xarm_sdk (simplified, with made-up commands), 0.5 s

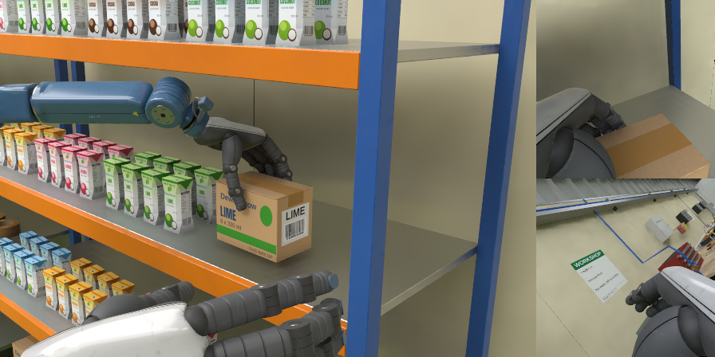R 722 -71 254, 60 80 -6, 78 -57 27, 136, tips 21 -15 175, 30 148 177, 6 149 178, -18 150 173, -40 147 146. L 764 658 137, 38 -23 -90, -75 -65 -15, 107, tips 18 0 177, 29 -129 178, 5 -127 178, -18 -125 173, -40 -146 146. Camera 724 -554 496, 4 96 -26, 100 -4 1
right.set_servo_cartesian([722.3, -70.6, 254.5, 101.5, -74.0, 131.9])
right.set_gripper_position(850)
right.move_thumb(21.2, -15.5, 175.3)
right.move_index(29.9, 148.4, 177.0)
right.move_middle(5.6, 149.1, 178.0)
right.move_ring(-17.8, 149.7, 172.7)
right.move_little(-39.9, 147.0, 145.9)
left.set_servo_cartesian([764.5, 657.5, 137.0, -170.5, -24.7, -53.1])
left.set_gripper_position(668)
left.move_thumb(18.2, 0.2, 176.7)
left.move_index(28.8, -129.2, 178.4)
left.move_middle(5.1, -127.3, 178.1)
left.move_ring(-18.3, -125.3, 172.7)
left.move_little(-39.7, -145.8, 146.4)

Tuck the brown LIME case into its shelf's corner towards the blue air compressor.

right.set_servo_cartesian([721.7, -72.3, 254.5, 101.0, -74.0, 132.4])
left.set_servo_cartesian([801.9, 575.4, 144.3, -170.4, -24.6, -53.2])
left.set_gripper_position(574)
left.move_thumb(22.4, -33.6, 176.7)
left.move_index(28.9, -112.3, 178.9)
left.move_middle(5.9, -118.0, 177.6)
left.move_ring(-17.7, -120.8, 172.6)
left.move_little(-39.8, -146.1, 146.9)
